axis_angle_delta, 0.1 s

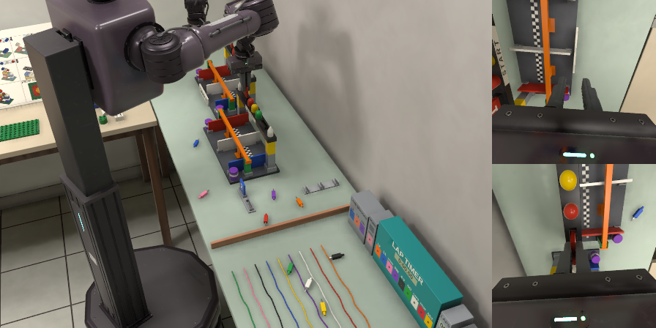R 517 2 975, 0 0 -100, -93 37 0, 5. L 550 309 971, 0 0 -100, -92 38 0, 25. Base. Camera -514 -1220 1963, 49 59 -64, 75 -66 -3

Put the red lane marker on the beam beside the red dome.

right position: 0.0 0.0 -0.6; rotation: 0.74 0.20 -0.65 0.1; gripper: 0.0
left position: 0.0 0.0 0.0; rotation: 0.99 -0.12 -0.01 0.1
base: 0.0 0.0 0.0
